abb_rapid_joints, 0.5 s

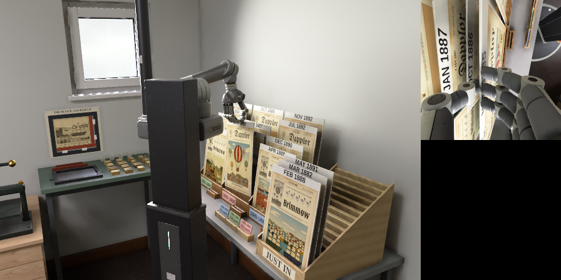R joints -70 98 -107 135 41 123 104, 443 -5 464, 7 -13 -99, -86 50 -13, 0, tips 0 -27 176, 30 -7 166, 0 -7 166, -30 -7 166. Torso joints 990. Base. Camera -1248 -909 820, 82 52 -23, 53 -85 -3
MoveAbsJ [-70.2,98.1,-107.1,134.6,41.2,123.2,103.8], vmax, fine, tool0;
g_MoveTo 0.0;
Set_thumb [0.0,-27.1,175.6];
Set_index [30.3,-7.2,166.3];
Set_middle [0.0,-7.1,166.4];
Set_ring [-30.3,-7.1,166.4];
Set_torso [990.4];
Set_base [0.0,0.0,0.0];

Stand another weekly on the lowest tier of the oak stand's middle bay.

MoveAbsJ [-69.1,101.1,-103.2,136.9,47.8,122.9,102.0], vmax, fine, tool0;
Set_thumb [0.0,-0.3,164.6];
Set_index [30.3,-20.6,156.8];
Set_middle [0.0,-20.6,156.7];
Set_ring [-30.3,-20.7,156.6];
